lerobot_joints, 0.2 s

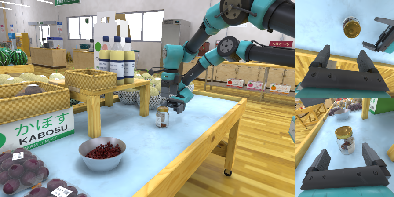R joints 26 68 62 58 80 44, 685 -313 79, 17 97 -19, 98 -17 0, 89. L joints -37 72 65 -19 58 -139, 665 -209 186, 0 1 -100, -14 -99 -1, 75. Camera 367 709 403, 40 -88 -25, -91 -42 4
{"right_j1.pos": 25.7, "right_j2.pos": 68.1, "right_j3.pos": 62.1, "right_j4.pos": 57.7, "right_j5.pos": 80.2, "right_j6.pos": 44.4, "right_grip.pos": 95, "left_j1.pos": -37.1, "left_j2.pos": 71.7, "left_j3.pos": 64.5, "left_j4.pos": -19.1, "left_j5.pos": 58.2, "left_j6.pos": -138.7, "left_grip.pos": 80}

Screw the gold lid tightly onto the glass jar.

{"done": true}
